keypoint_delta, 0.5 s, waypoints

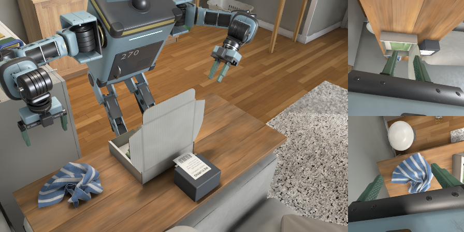R -393 673 753, -11 99 11, 76 1 65, 110. L 182 645 1080, -43 74 -52, 64 -16 -75, 36. Base. Camera 866, 2 62 79, 100 -3 0

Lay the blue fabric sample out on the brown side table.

R500537464547502509463501470 L500500499499501501499501501 B500500500
